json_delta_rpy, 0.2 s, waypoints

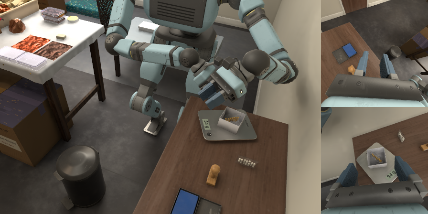R 515 330 165, 15 84 -53, 99 -17 1, 94. L 737 313 292, 60 -58 -55, -69 -72 0, 32. Camera 1297 368 771, -68 -24 -69, -38 92 5

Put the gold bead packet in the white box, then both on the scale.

{"right": {"position": {"x": -2.9, "y": -14.9, "z": -1.0}, "rotation": {"roll": 0.0, "pitch": 0.1, "yaw": 0.1}}, "left": {"position": {"x": 0.1, "y": 0.3, "z": -0.2}}}
